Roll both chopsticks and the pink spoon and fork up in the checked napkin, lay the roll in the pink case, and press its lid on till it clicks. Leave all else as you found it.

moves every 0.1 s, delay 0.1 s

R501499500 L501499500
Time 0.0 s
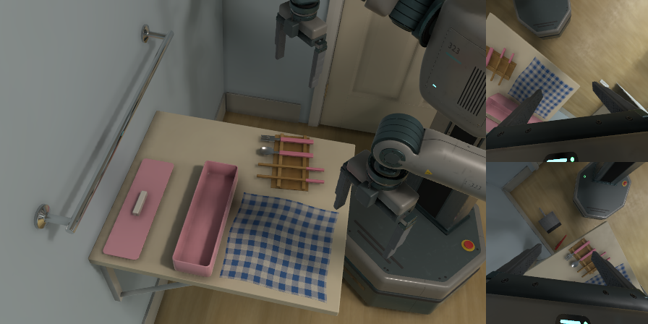C551 R537714501500600500559500419128e525661584 L563713379500600500559500419128e644656353

B502502497
B506509490
B512519479
B519528468
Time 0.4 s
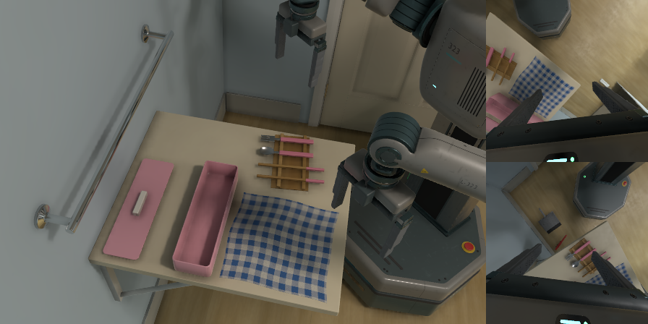C551 R537715502500600500557499418128e525661584 L561712379500600500557500418128e642656352

B525536458
B531543450
B535549442
B539553437
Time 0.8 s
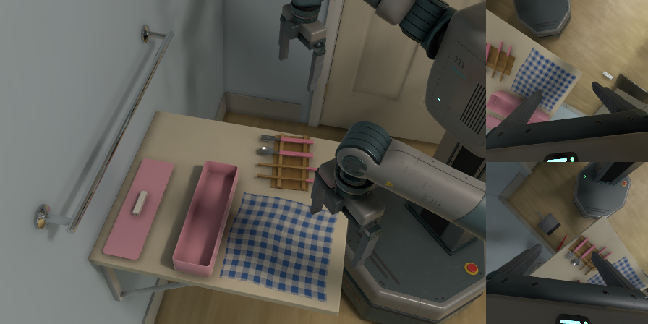C551 R538714498500600500546500411128e535661582 L546713374500600500547500412128e625656339

B541556433
B543557432
B542557431
B541556434
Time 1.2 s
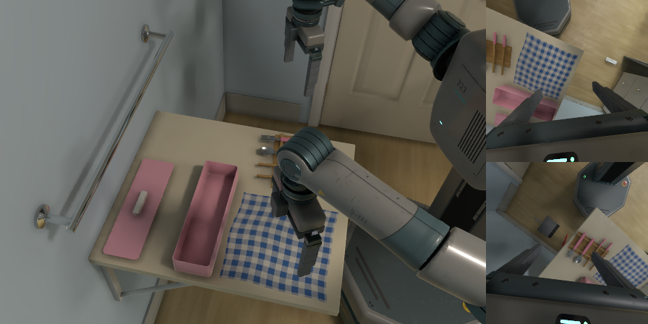C551 R538714494500600500526500404128e555661576 L520713371500600500527500404128e586656319

B538553437
B535548443
B530542450
B525535458
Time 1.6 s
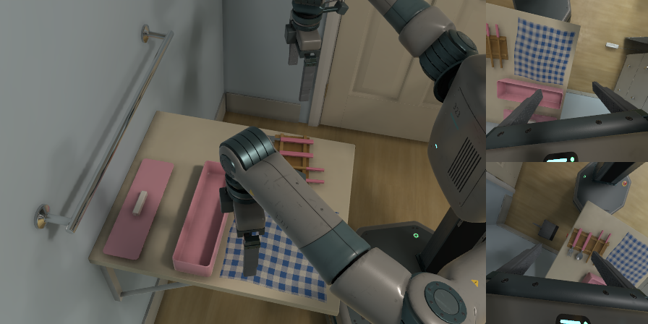C551 R538714491500600500510500401128e568661569 L499713372500600500510500401128e556656310

B519527468
B512518479
B506509490
hold
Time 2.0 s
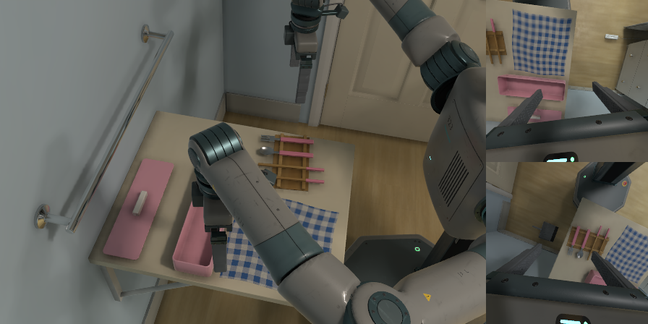C551 R537714489500600500503500400128e573661566 L491713374500600500504500400128e543656308

hold
hold
hold
hold
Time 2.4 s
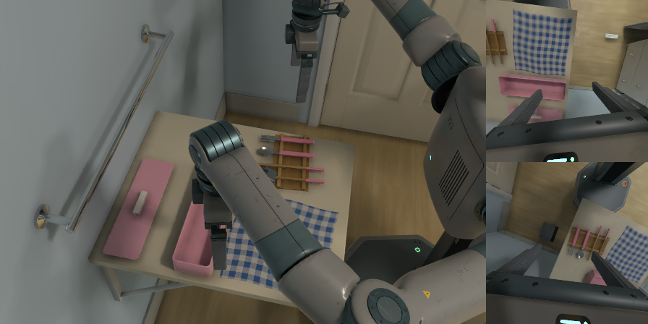C551 R538714490500600500503500400128e573661566 L491712375500600500504500400128e543656308

hold
hold
hold
R500518489500503500460 L502506493500513500460
R498538477500505500460 L502512486500526500460
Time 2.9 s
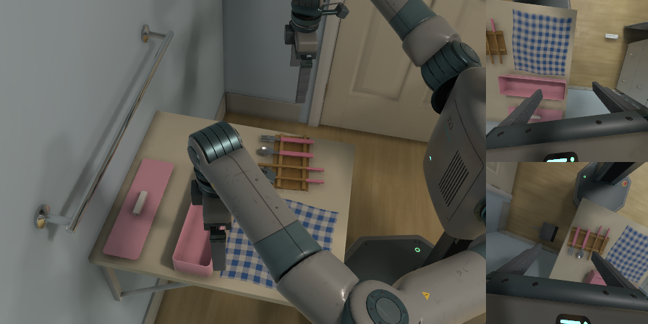C551 R538715490500600500503500400128e573662565 L491713374500600500503500400128e543656308

R497554468500507500460 L503518480500537500460
R497558465500508500484e467514480 L503520477500540500460
R498558468500508501500e468515479 L504520477500540500460
R499556473500508501500e471518482 L504519478500540500468
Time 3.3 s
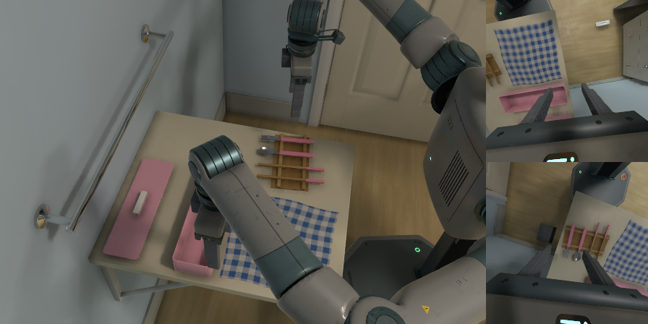C551 R536731480501600500495500400080e562666559 L491718368500600500465500406047e545663302

R500556481e476524486 L504519479500540500500
R500553488e482526490 L503519480500541500500
R501539493 L503520479500541500500
R500522497 L504519479500541500500e507516485
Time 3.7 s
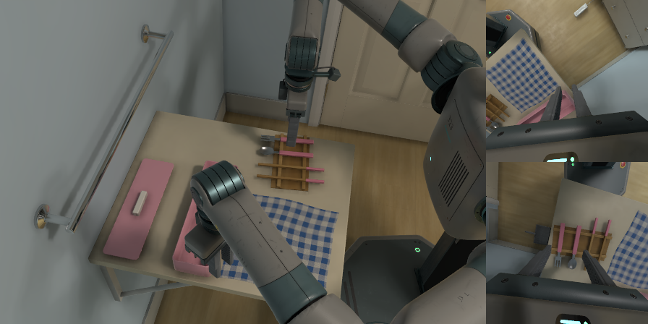C551 R536750474500600501489501401080e555673555 L492725361500600500427500432026e547669296

L504519478500541500500e508514485
L504518479500541500500
L504520479500541500500
L503520480500540500500
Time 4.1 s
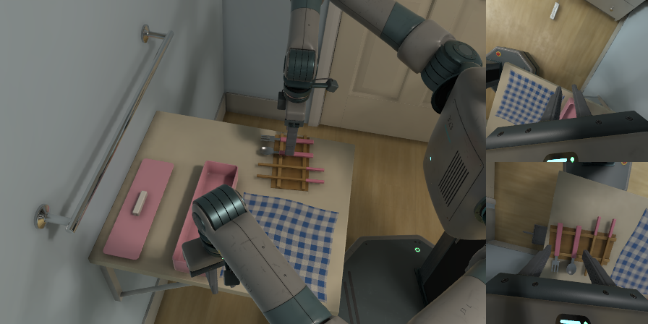C551 R535754474500600500490500401080e555674555 L493732354500600500404500473026e550673291

R501499500 L503519480500540501500
L503517481500538501500
L502512486500528501500
L502507492
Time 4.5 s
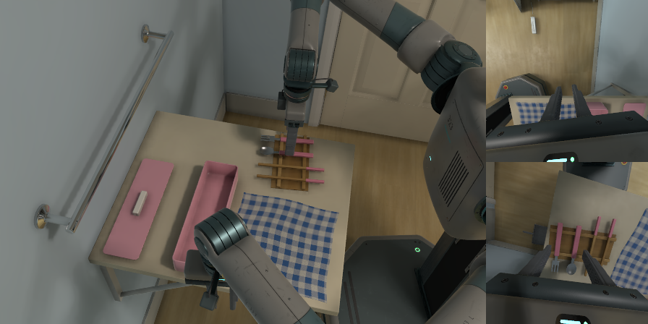C551 R535754474500600500490500401080e555674555 L493737349500600500401500512026e552677287

hold
hold
hold
hold
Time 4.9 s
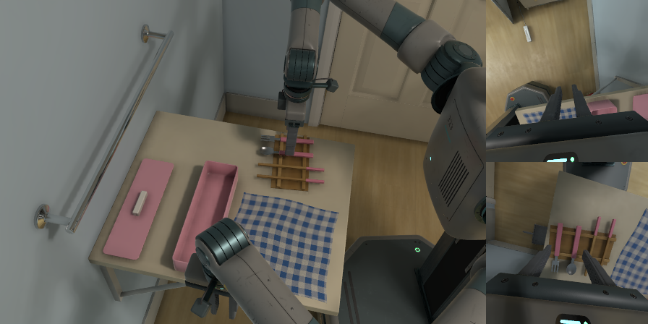C551 R535754474500600500490500401080e555674555 L494739347500600500403500525026e553679286

hold
L502498499e499496502
R502498500
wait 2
R501499500
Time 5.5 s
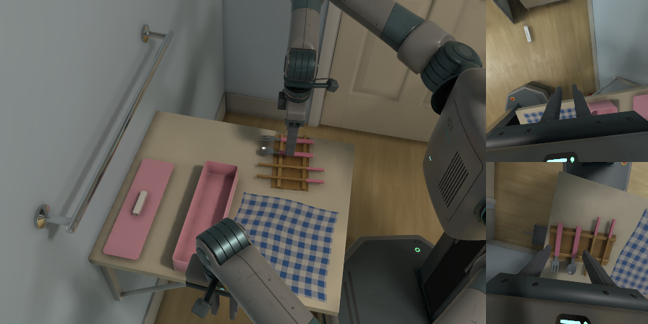C551 R536753474500600500490500401080e555675555 L494739346500600500403500525026e554678286

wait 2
R501508501
R502516501
R502522501
R502521501
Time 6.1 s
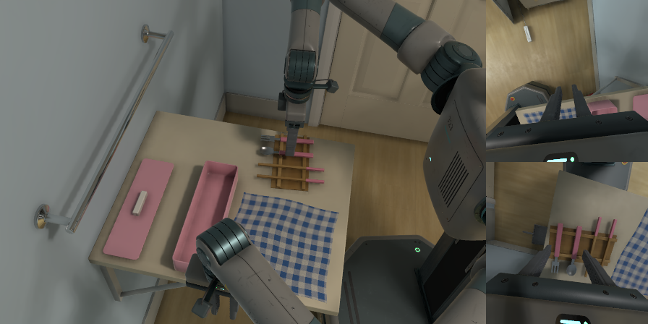C551 R536757474500600500490500401080e555677555 L494739346500600500403500525026e554678286

R501514501
hold
R501501500
R501500500500501500460
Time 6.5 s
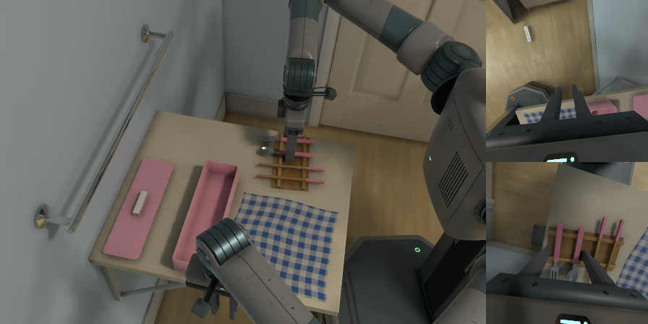C551 R536761474500600500490500401080e555679556 L494739346500600500403500525026e554678286

R501499500500501500460
R501499500500500500460
R501499500500500500485
hold
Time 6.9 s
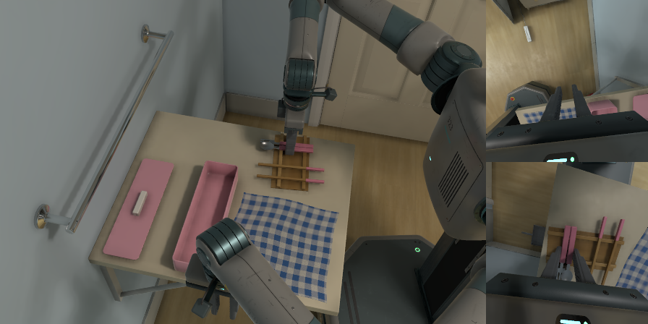C551 R536761474500600500489500401028e555679556 L494739346500600500403500525026e554678286

hold
R501497500500500500472
R501485500
R501473500e503485501
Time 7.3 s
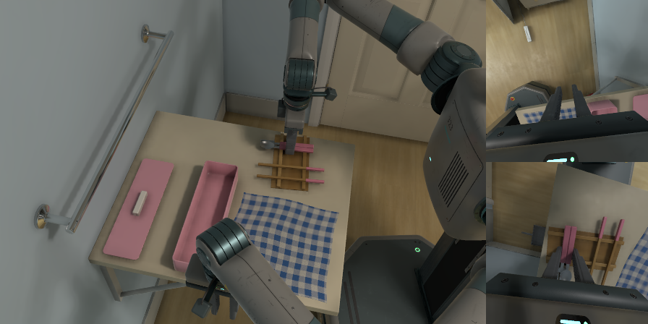C551 R536760474500600500489500401027e555679556 L494739346500600500403500525026e554678286

R501472499e503482501
R501481499e501488499
hold
hold
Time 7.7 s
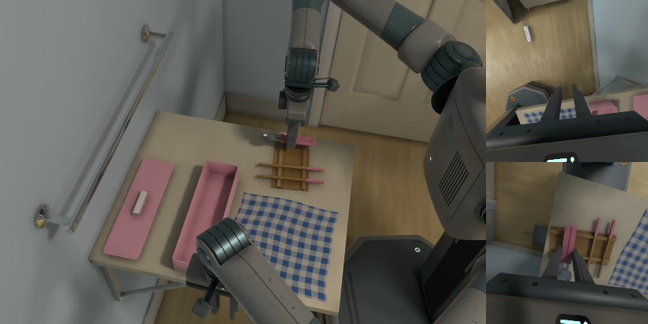C551 R536753474500600500489500401027e556674556 L494739346500600500403500525026e554678286

hold
hold
hold
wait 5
R498499480500513500500
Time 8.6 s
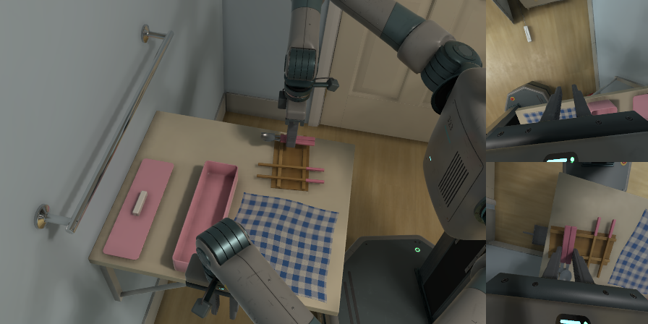C551 R536753474500600500489500401027e555674556 L494739346500600500403500525026e554678286

R494499460500526500500
R491500443500537500500e455491447 L501499500
R489500437500540500500
R490500437499541501500
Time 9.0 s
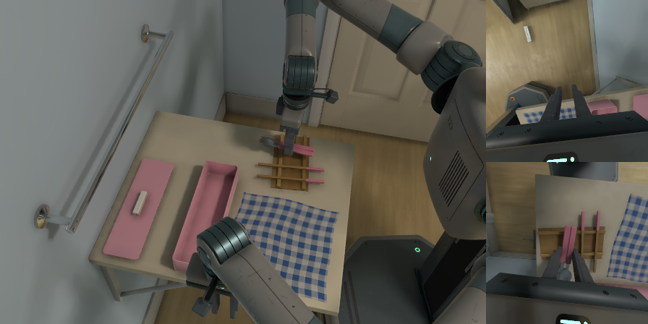C551 R534754462500600501462501408027e543672542 L494739346500600500403500525026e554678286

R491499437499541501500
R491499438499541501500e468494438
R490499438499541500500e472493437
R489499438499541500500
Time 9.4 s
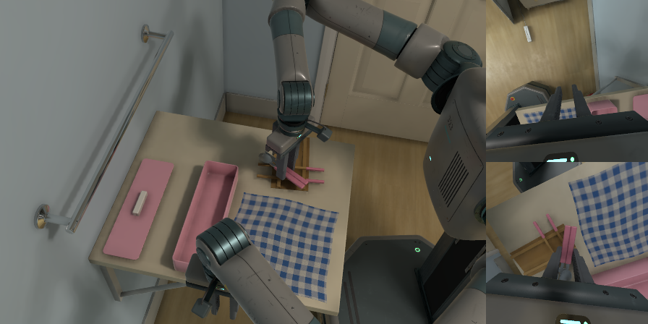C551 R530754441500600500424500435027e532670521 L494739346500600500403500525026e554678286

R489499438499542501500
R490500438500542501500
R490500438500541501500
R490501438499541501500
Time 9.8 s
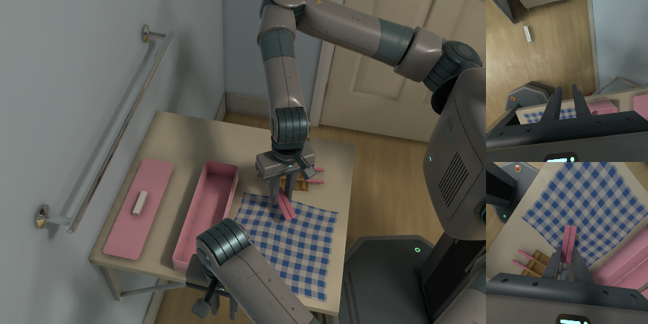C551 R526754420500600501403501477027e525668500 L494739346500600500403500525026e554678286

R490503441499539501500e492500442
R493511453499532501500
R495520468499522501500
R498524484
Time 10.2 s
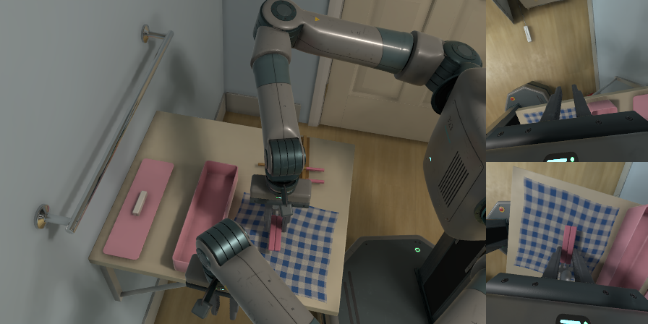C551 R522756402500600501402500519027e522669483 L494739346500600500403500525026e554677286

R500522494499505500500
R500514499
R501508501
hold
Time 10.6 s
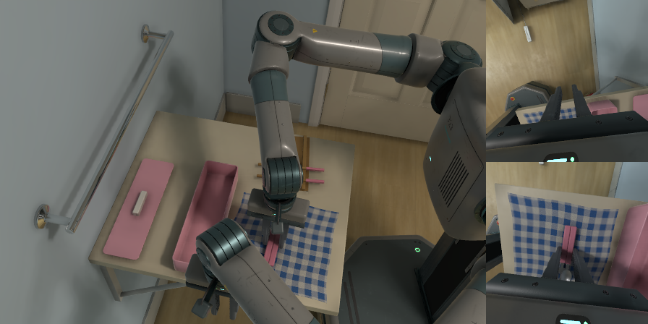C551 R522762399500600500403500525027e522673481 L494739346500600500403500525026e554678286

hold
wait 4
R501498502
hold
hold
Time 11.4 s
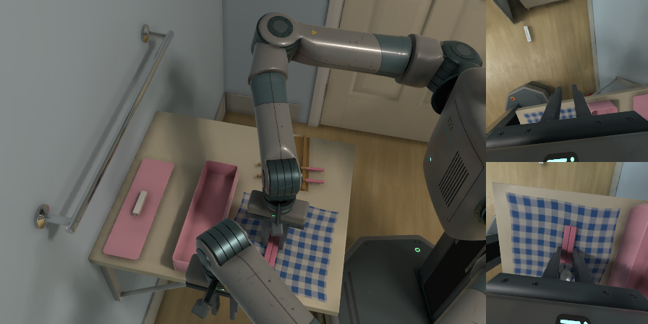C551 R522763399500600500403500525027e522673481 L494739346500600500403500525026e554678286

hold
hold
R501499501500500500510
R501499501500500500508
hold
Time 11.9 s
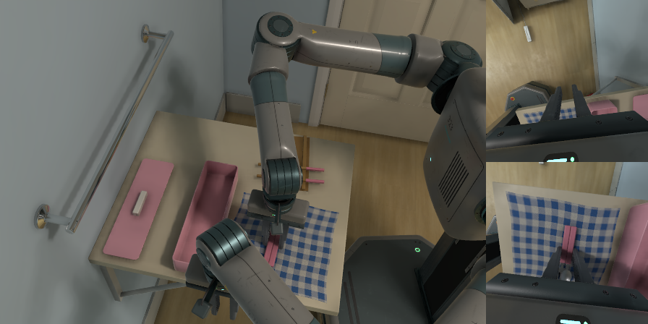C551 R522763399500600500403500525037e522673481 L494739346500600500403500525026e554678286

hold
R501497501
R501482501
R501466503500498501538
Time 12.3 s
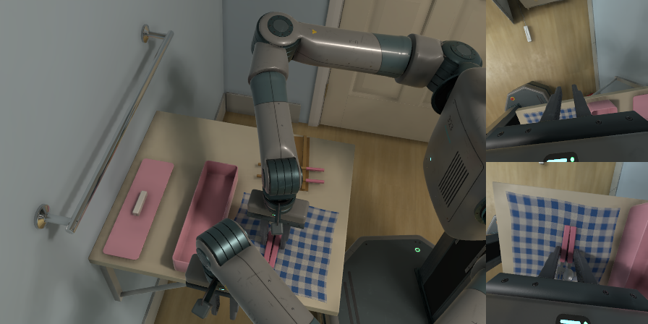C551 R522763399500600500403500525035e522673481 L494739346500600500403500525026e554678286

R503461510500491501500
R506468520500481500500
R509481530500471500500
R510491538500464500500
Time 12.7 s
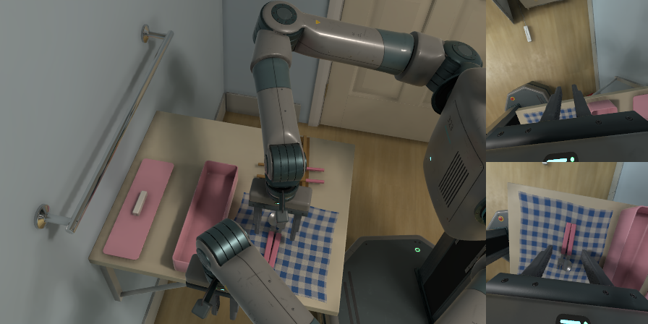C551 R523752403500600500401500513073e523667487 L494739346499600500403499525026e554678286

R510496541500461500500
R511498543500459499500e506504541
R512499543501459499500e507504541
R512499543501459500500e509503541
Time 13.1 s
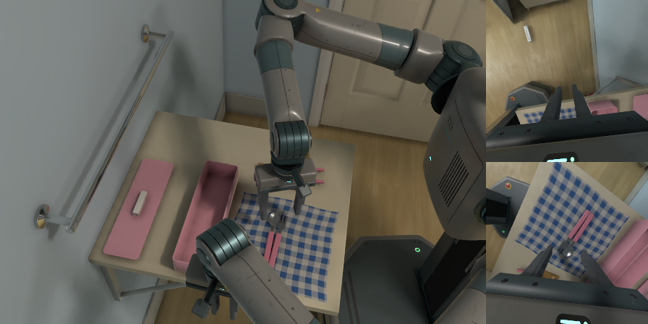C551 R526750416500600500405499469073e525668501 L494739346500600500403500525026e554678286

R512499543501459500500e510506541
R511499543500459500500e512506542
R511499542500459499500
R511499542500459499500
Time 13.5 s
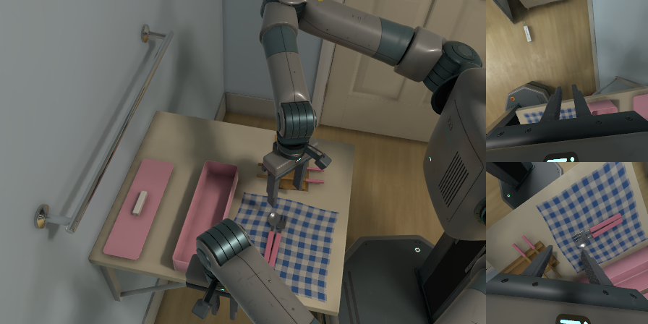C551 R530750430499600500429499429073e529669515 L494739346500600500403500525026e554678286

R512499542501459500500
R512500542501460500500
R511504538501463500500
R509509532500468500500e515510530
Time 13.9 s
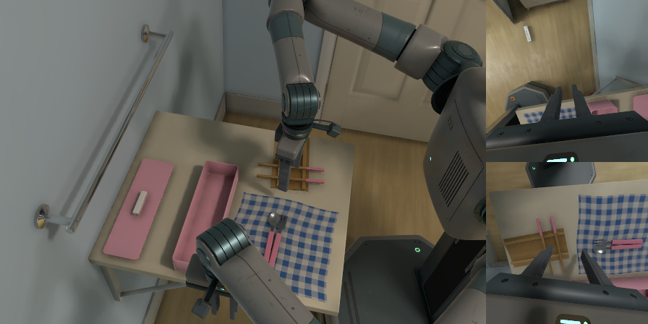C551 R533750443500600500469500405073e535672529 L494739346500600500403500525026e554678286

R506509521500479500500
R503506512
R502502504
R501500501
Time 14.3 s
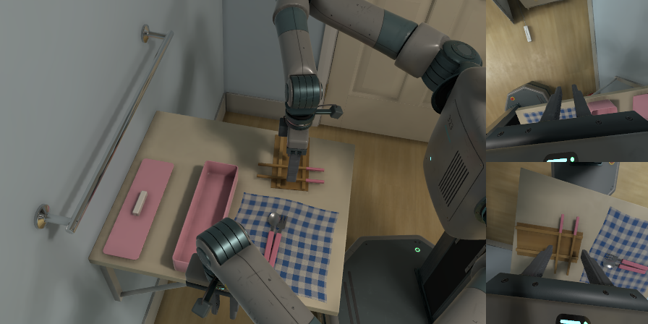C551 R535753450500600499491499400073e538673534 L494739346500600500403500525026e554678286

hold
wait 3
R501499499
hold
hold
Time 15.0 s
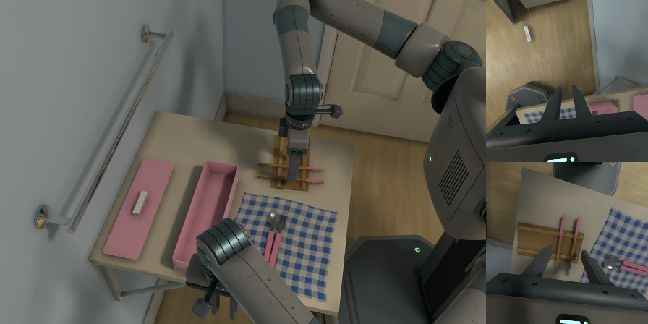C551 R535753450500600500491500400073e538674534 L494739346500600500403500525026e554678286

hold
hold
R501508501500501500497
R501517502500502500500
R501522502
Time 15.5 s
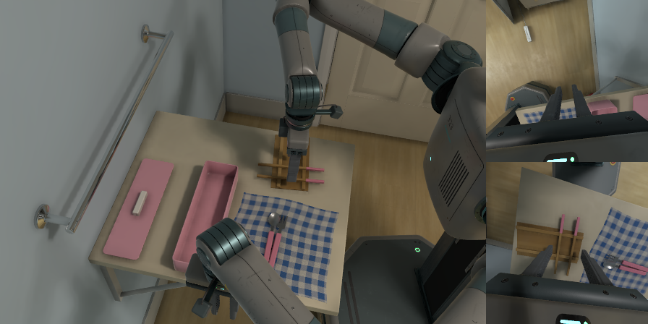C551 R535754450500600500491500400070e537675534 L494739346500600500403500525026e554678286

R502521502
R501514501
hold
hold
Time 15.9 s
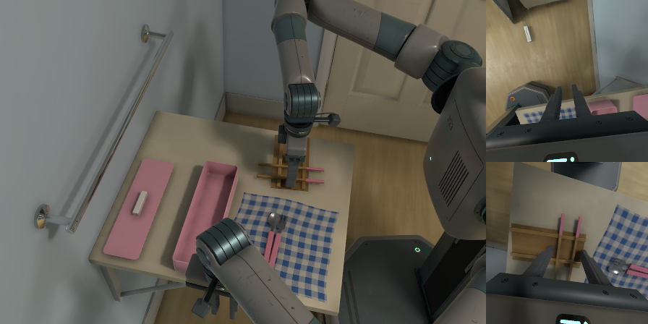C551 R535761451500600500490500401070e537679534 L494739346500600500403500525026e554678286

R501500500500500500460
R501499501500500500460
R501499501500500500460
R501499501500500500470
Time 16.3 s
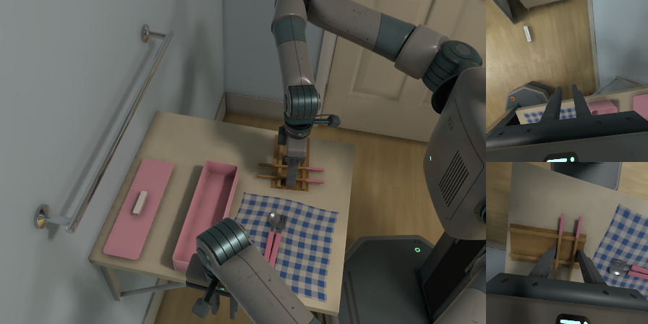C551 R535761451500600500490500401030e537679534 L494739346500600500403500525026e554678286

R501499500
hold
R501497500500500500487
R501485500
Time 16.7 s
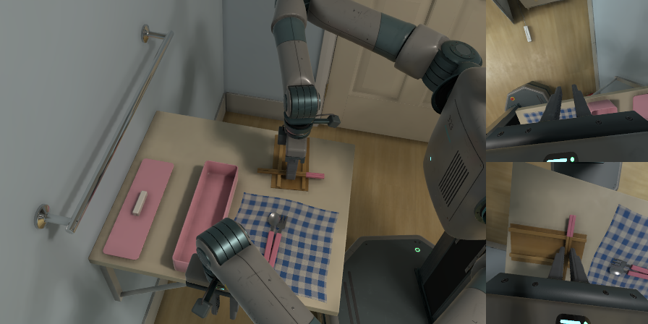C551 R535761451500600500490500401013e537679534 L494739346500600500403500525026e554678286

R501473500
R501473500
R501482501
hold
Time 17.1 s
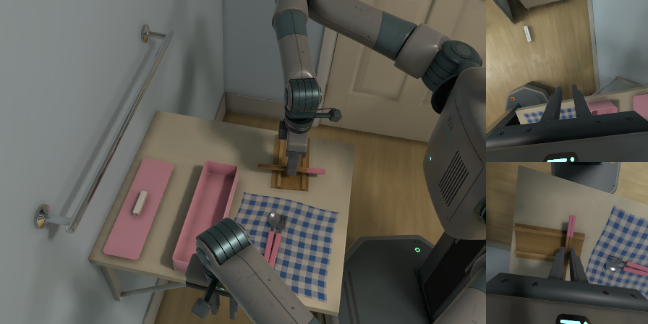C551 R535754451500600500490500401013e538675535 L494739346500600500403500525026e554678286

hold
R501499500
hold
hold
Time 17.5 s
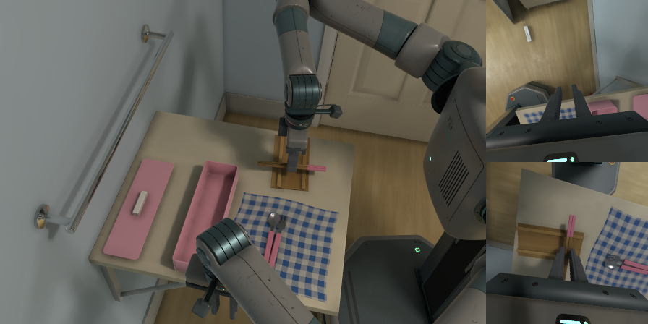C551 R535753451500600500490500401013e538675535 L494739346500600500403500525026e554678286

hold
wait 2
R498499487500513500500e493495487
R494499474500526500500
R491498463500537500500
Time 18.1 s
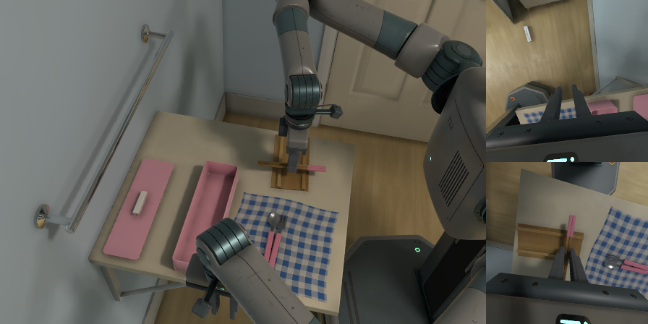C551 R535753449500600500483500401013e536673531 L494739346500600500403500525026e554678286

R490497459500541500500
R491497458500541501500
R491498459500541501500
R491498459500541501500e485494458
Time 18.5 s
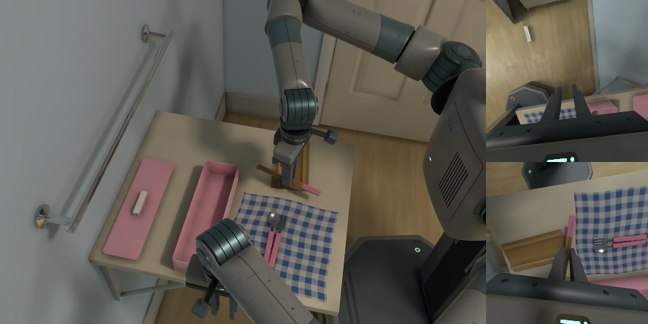C551 R531753436500600501442501419013e530672517 L494739346500600500403500525026e554678286

R490498459499542501500e487495459
R490498459499542501500e489494459
R491498459499541501500e490497460
R491498459499541500500e492496459
